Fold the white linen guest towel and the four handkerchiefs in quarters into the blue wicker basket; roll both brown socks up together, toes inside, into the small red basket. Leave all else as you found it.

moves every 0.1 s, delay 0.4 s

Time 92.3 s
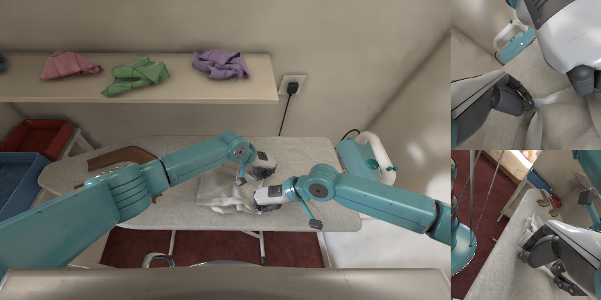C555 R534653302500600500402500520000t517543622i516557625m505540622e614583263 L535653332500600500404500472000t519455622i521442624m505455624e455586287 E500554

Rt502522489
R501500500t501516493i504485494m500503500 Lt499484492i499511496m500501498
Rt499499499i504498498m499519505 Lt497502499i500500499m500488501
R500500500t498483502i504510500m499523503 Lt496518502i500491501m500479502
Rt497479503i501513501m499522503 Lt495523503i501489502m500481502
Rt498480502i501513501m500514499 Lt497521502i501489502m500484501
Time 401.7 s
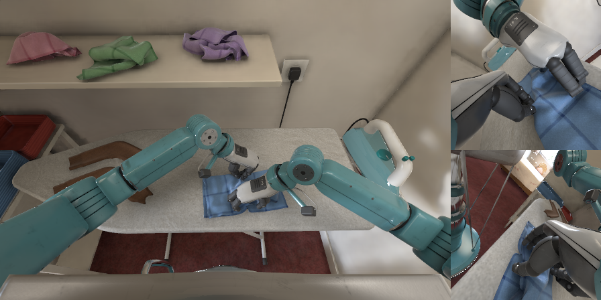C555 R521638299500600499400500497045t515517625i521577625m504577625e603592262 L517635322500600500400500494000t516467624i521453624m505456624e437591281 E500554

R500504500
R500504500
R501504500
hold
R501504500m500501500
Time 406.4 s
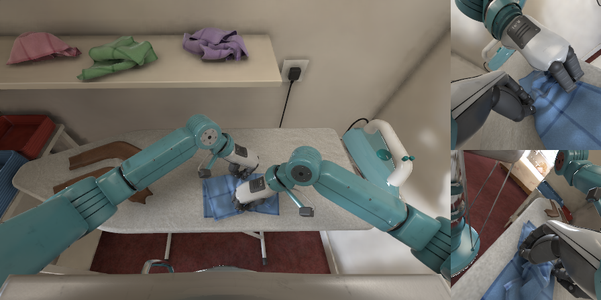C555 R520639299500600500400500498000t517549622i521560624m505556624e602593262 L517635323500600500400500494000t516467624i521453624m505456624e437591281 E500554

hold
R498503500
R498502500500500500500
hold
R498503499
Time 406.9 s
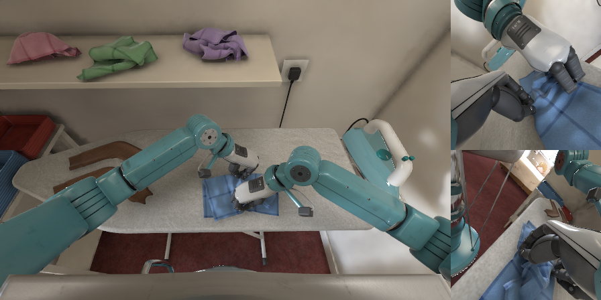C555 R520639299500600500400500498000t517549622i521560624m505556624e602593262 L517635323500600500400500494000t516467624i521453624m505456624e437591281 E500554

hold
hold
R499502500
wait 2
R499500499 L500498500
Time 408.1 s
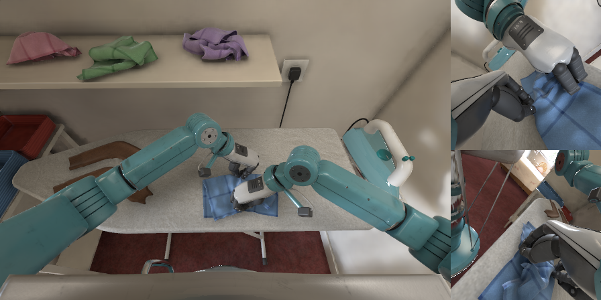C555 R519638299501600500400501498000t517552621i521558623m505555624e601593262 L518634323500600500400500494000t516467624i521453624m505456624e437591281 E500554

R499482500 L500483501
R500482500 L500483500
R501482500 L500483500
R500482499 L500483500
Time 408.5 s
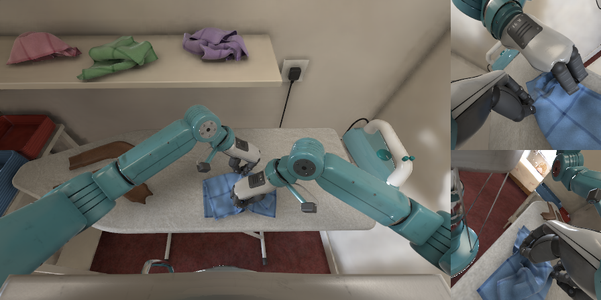C555 R519631299500600500400500498000t517552621i522560624m504555624e602592264 L518628322500600500400500494000t516467624i521453624m505456624e436590283 E500554

R500483499 L500482500
R500484499 L500483500
R500486500 L500486500
R500490500 L500489500
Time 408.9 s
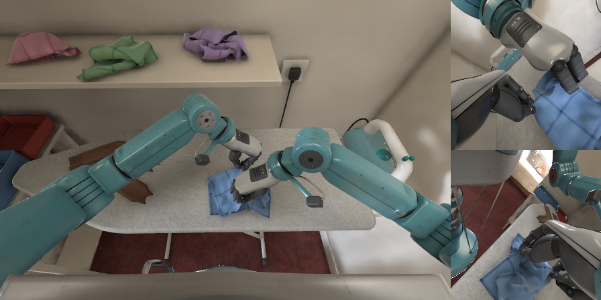C555 R519623299500600500400500498000t517552621i522560624m504555624e602590267 L517620323500600500400500494000t516467624i521453624m505456624e436587285 E500554

R500493500 L501492500
hold
hold
hold
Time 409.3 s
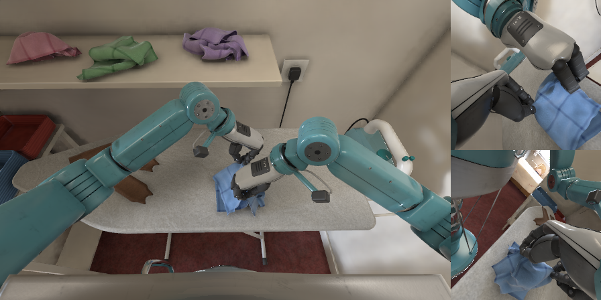C555 R519616299500600500400500498000t517552621i522560624m504555624e603588269 L517613323500600500400500494000t516467624i521453624m505456624e436585287 E500554

hold
hold
hold
hold
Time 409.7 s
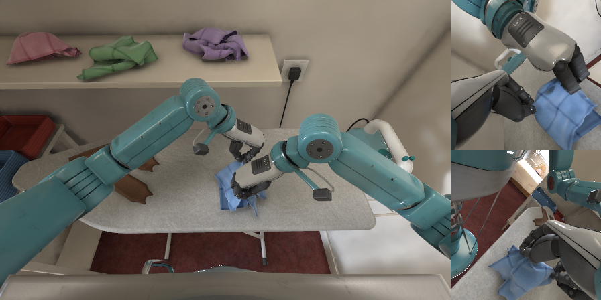C555 R519615299500600500400500498000t517552621i522560624m504555624e603587270 L518612323500600500400500494000t516467624i521453624m505456624e436584288 E500554

hold
hold
hold
hold
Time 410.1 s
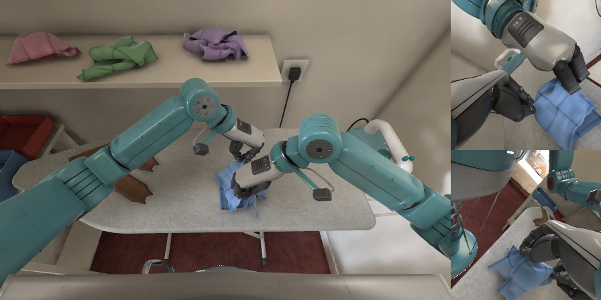C555 R519615299500600500400500498000t517552621i522560624m504555624e603587270 L518612323500600500400500494000t516467624i521453624m505456624e436584288 E500554

Rt502516491i499488496m500493497
R500501500t500500498i499496499m500501499
Rt499481503i499506501m500511501
R500501500t499475504i500510501m500514501
Rt499473504i500510502m500516502
Ri500506501m500508501
Rt499493500m500503500
Rm500499500
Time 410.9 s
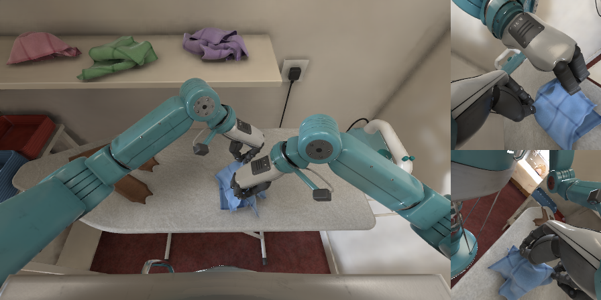C555 R519615299500600500400500498000t516549621i521560624m504557624e603587270 L518612323500600500400500494000t516467624i521453624m505456624e436584288 E500554

hold
hold
hold
hold
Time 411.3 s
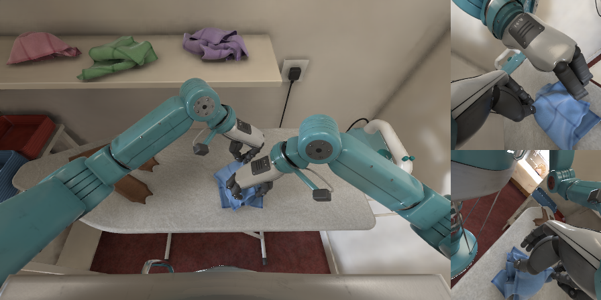C555 R519615299500600500400500498031t515524625i521570626m504571625e603587270 L518612323500600500400500494000t516467624i521453624m505456624e436584288 E500554

R502496497500499500500 L500503502501499500500
R504492493500498500500 L499507504502499500500
R508490491500497500500 L499512506503498500500
R511489491500496500500 L500515508504498500500
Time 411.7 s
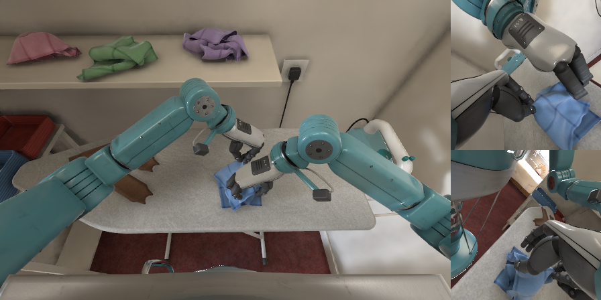C555 R519615299500600500400500498031t515524624i521570625m504570625e603587270 L518612323500600500400500494000t516467624i521453624m505456624e436584288 E500554

R516492494500494500500 L500518510505498500500
R521498498500493500500 L500520511505497500500
R526501501500492500500 L500521512505498500500
R528502502500491500500 L500521513505498500500
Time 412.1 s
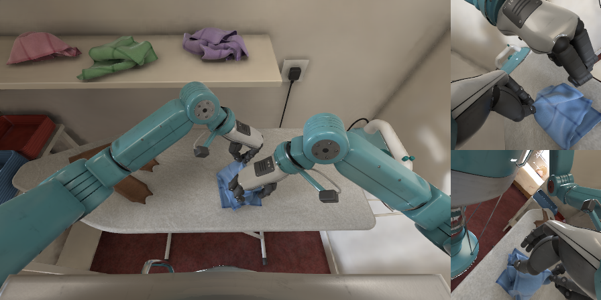C555 R521613296500600500400500495031t515524624i521570625m504570625e605586270 L517615324500600502400500492000t516467624i521453624m505456624e436585287 E500554

R528503503500490500500 L500520513505498500500
R528504504500491500500 L500518513505498500500
R526506506499491500500 L499516513505498499500
R524508508499491500500 L499514513504498499500
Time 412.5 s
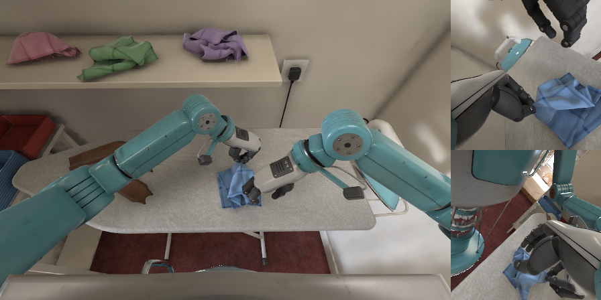C555 R530611295500600501401500485031t515524624i521570625m504570625e612582267 L517623329500600509401501489000t516467624i521453624m505456624e436588285 E500554

R521509508500491499500 L499512512504498500500
R519508508500492499500 L500509511504499500500
R514507507500494500500 L500506508503499500500
R509505505500497500500 L500504505
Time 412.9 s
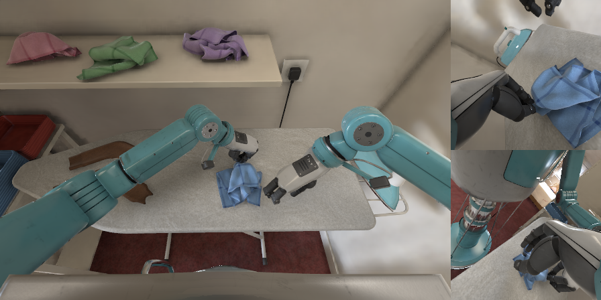C555 R541613297500600500404500471031t515524624i521570625m504570625e618577263 L517631335500599516401502486000t516467624i521453624m505456624e437589283 E500554

R504503502 L500502503
R501501501 L500501501501500499500
L500500500
L499500500500500500500
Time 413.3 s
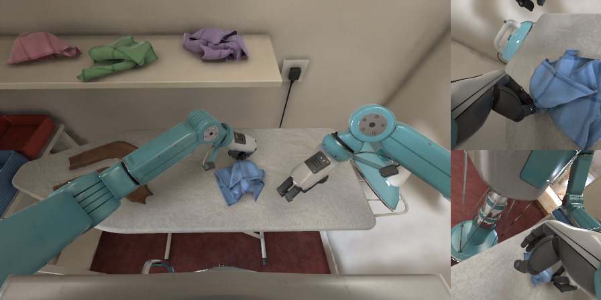C555 R549616300499600500408500460031t515524624i521570625m504570625e619576263 L517635340500598521401503484000t515467624i521453624m505456624e438590283 E500554

hold
hold
hold
L501498500t503472488i498518490m500506496
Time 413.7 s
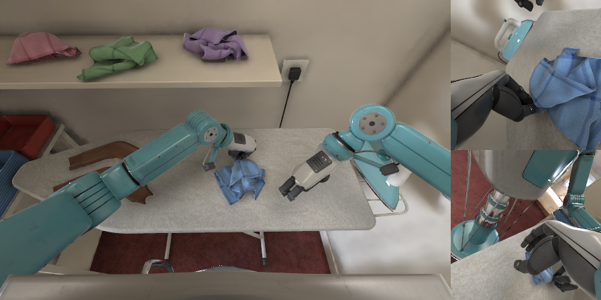C555 R551617301500600500409500459031t515524624i521570625m504570625e619576263 L517636341500597522401504484000t515467624i521453624m505456624e439590283 E500554

L501497500t502484494i500503498m499495500
Lt500501499i500487501m499482501
Lt499510501i500481502m500479502
Lt499514501i500478500m501483500
Lt499511502i500485500m501488501
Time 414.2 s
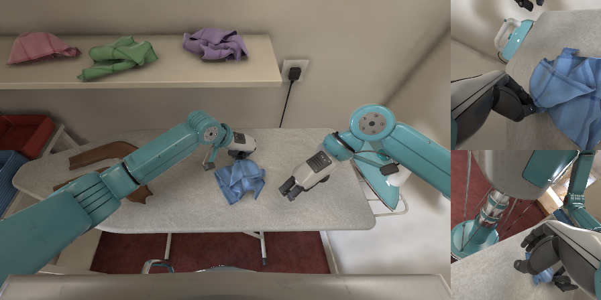C555 R551617301500600500409500459031t515524624i521570625m504570625e619576263 L517636341500598522401504484000t515466624i521453625m505456624e439590283 E500554

Li500494499
Lt500501500i500499500
hold
hold
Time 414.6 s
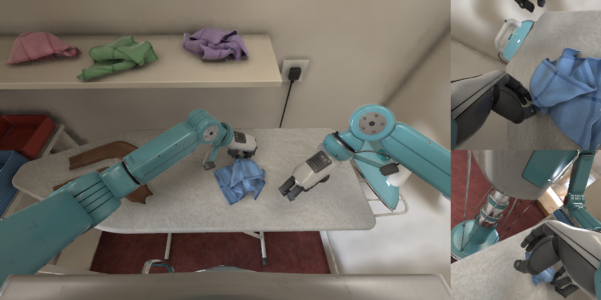C555 R551617301500600500409500459031t515524624i521570625m504570625e619576263 L517635341500598522401504484021t515472624i521436626m504436625e439589283 E500554

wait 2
R499501501 L499494500
R497501502500502500500 L499487500
R495502503500504500500 L499481499
R494503503500506500500 L499478497
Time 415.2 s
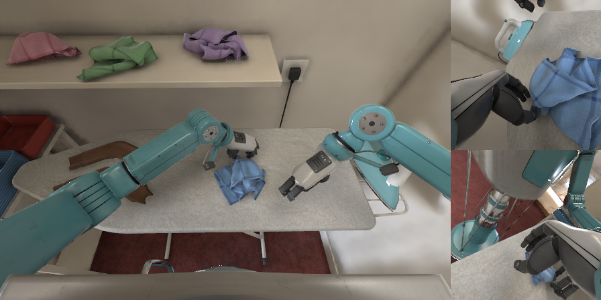C555 R551617301500600500409500459031t515524624i521570625m504570625e619576263 L517635341500598522401504484032t515477624i521430625m505430625e439589283 E500554

R494504503500507500500 L495480494499502500500
R493503504501507500500 L491485490497505501500
R493503504500507500500 L485488483495507501500
R493504503500508500500 L480490477494507501500
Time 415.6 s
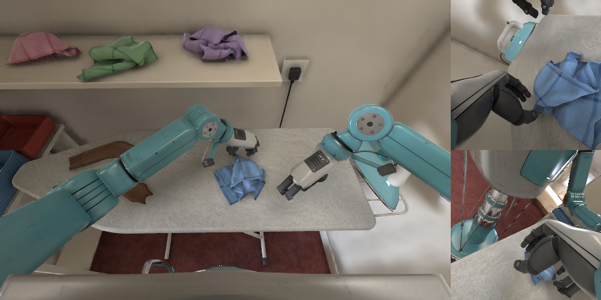C555 R550617301500600500408500461031t515524624i521570625m504570625e619576263 L517632341500598522401504484032t515477624i521430625m505430625e437588284 E500554

R493504503500508500500 L477493473494507502500
R492503504500507500500 L477495471495508502500
R491504504500509500500 L479498471495509501500
R489505504501510500500 L481500473494510501500
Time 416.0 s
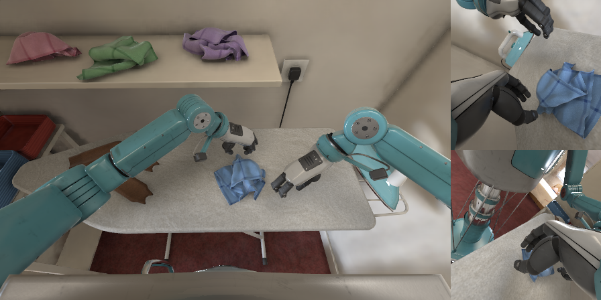C555 R547619303500600500404500472031t515524624i521570625m504570625e618578263 L513623336500598518401502490032t515477624i521430625m505430625e432587285 E500554

R487505504501511500500 L483503473494512501500
R485506504500512500500 L485505473494512501500
R485506504500511500500 L488506475495511501500
R486505503500509500500 L490507478496510501500
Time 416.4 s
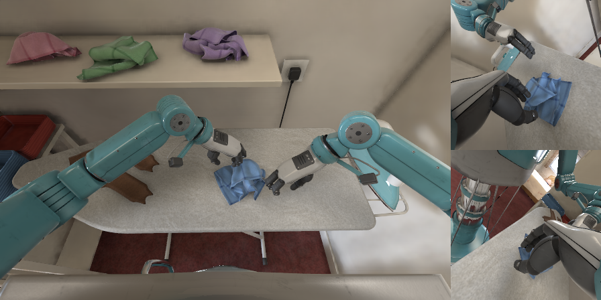C555 R543621305500600500401500484031t515524624i521570625m504570625e617580263 L503621324500599511400500502032t515477624i521430625m505430625e422587282 E500554

R488503502500507500500 L492506483497507500500
R492502502500505500500 L494505489498505500500
R496501501 L498502494
R499501500501501501500
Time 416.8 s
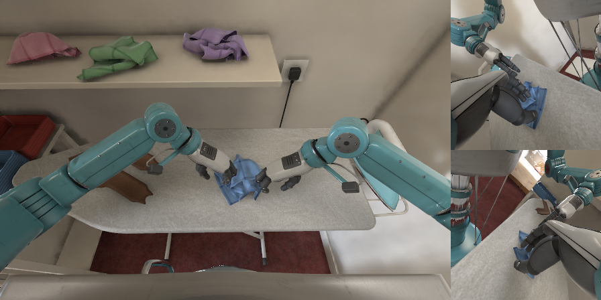C555 R537623306501600500400501501031t515524624i521570625m504570625e614583263 L497622312500600504402499519032t515477624i521430625m505430625e416587279 E500554

hold
R500500500500500500500
hold
hold
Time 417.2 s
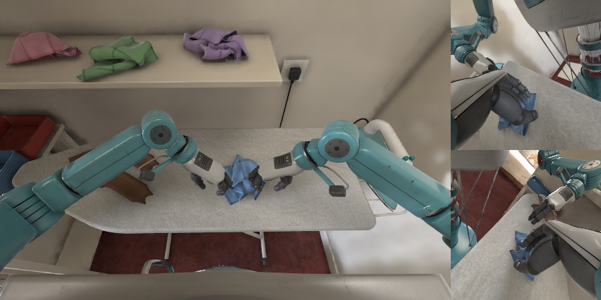C555 R533624307501600500400501509031t515524624i521570625m504570625e611585263 L494624307500600501404500527032t515477624i521430625m505430625e414588277 E500554

R501500500 L503501501499498501500
R502500500500499500500 L507501502499496501500
R504500500500497500500 L510502504500493502500
R505500500500496500500 L513504505500490503500
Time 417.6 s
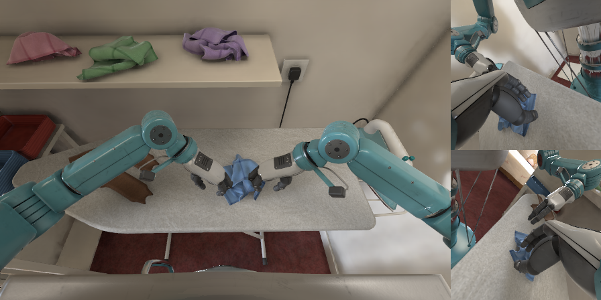C555 R533624307500600500400500509031t515524624i521570625m504570625e611585263 L494624306500600501404500527032t515477624i521430625m505430625e414588277 E500554

R505500500500496500500 L514506505500488503500
R506500499500496500500 L515507505501487503500
R507500499500496500500 L512509504501486504500
R508500499500495500500 L510511503500487504500
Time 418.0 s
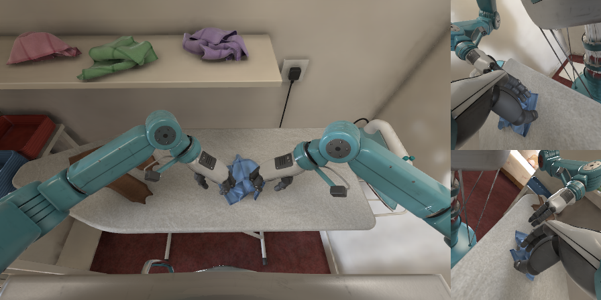C555 R534624307500600500400500508031t515524624i521570625m504570625e612585263 L496625307499600500403499523032t515477624i521430625m505430625e416588277 E500554

R508500499499494500500 L508512502500491503500
R508500499499492500500 L505514500500495501500
R508500499500492500500 L503515500
R507500499500493500500 L502514500
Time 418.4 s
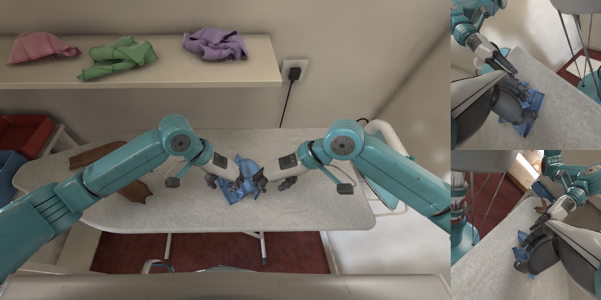C555 R537624307500600500400500501031t515524624i521570625m504570625e613583263 L503628309493600499400493502032t515477624i521430625m505430625e422590278 E500554

R506500499500494499500 L501512500
R504500499500496499500 L500509499
R502501499500498500500
L500501500
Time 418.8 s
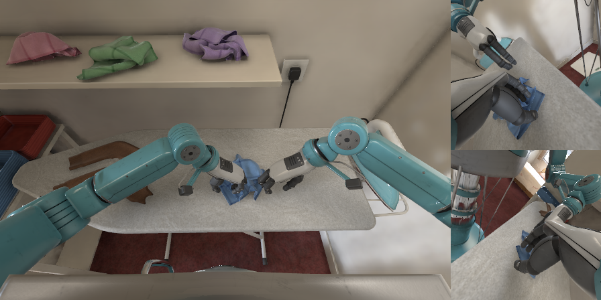C555 R540624306500600500400500490031t515524624i521570625m504570625e614582263 L505634310490600498401490492032t515477624i521430625m505430625e424593276 E500554

R500500500
hold
hold
L501500501
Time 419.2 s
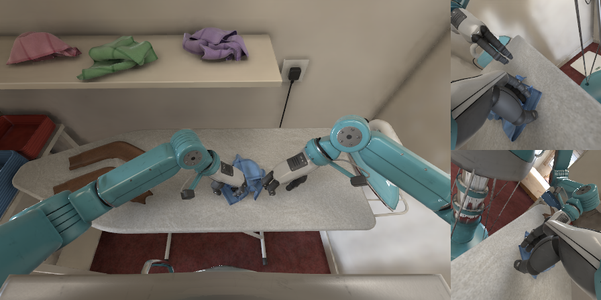C555 R542624306501600500401500484031t515524624i521570625m504570625e615581263 L505638310490600498401490493032t515477624i521430625m505430625e425593275 E500554

L502500503
L503500504
L504500505m499500500
L506500506
L507499507501499501500
L507499507
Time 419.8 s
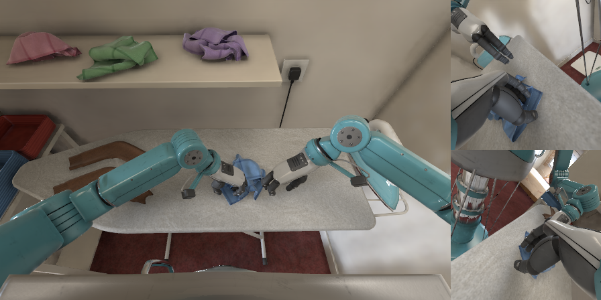C555 R542624306500600500401500484031t515524624i521570625m504570625e615581263 L506638310490600498401490493032t515477624i521430625m505430625e425593276 E500554

L506500507
L506500506
L505500505
L504499504
